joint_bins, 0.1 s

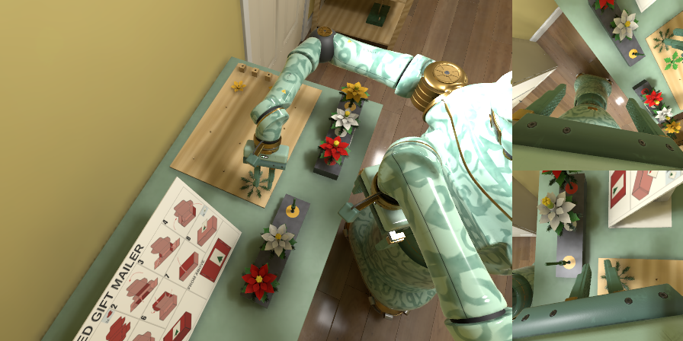R joints 103 51 -85 102 -108 82 -38, 579 -183 880, 18 38 -91, 90 -43 0, 25. L joints 137 18 -84 102 -99 122 -134, 411 28 1071, 0 0 -100, 0 -100 0, 110. Torso joints 183. Base. Camera 658 184 1696, -7 -45 -89, -97 24 -4

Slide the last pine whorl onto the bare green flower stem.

124 133 126 126 127 125 121 57 128 128 128 128 128 128 128 255 128 128 128 128
